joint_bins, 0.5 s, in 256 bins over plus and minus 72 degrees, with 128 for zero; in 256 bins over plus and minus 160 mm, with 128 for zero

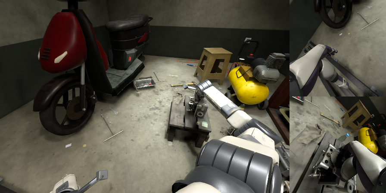R joints -22 62 36 75 34 -62 42, 352 -812 338, -1 -9 -100, 41 -91 8, 0, tips 18 35 105, 19 55 107, 7 43 71, -10 40 64, -21 39 58. L joints 2 -6 -42 131 -28 -105 27, 382 11 347, 0 0 -100, -100 0 0, 96, tips 15 12 123, 21 -106 124, 4 -106 125, -13 -107 122, -28 -104 102. Torso joints 161. Base. Camera 113 -61 888, 58 -56 -59, -69 -72 0

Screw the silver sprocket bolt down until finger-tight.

181 127 86 110 93 77 206 1 129 130 127 129 126 127 128 128 124 128 128 124 128 129 125 128 128 128 128 128 128 128 255 128 128 128 128 128 128 128 128 128 128 128 128 128 128 128 128 128 128 128
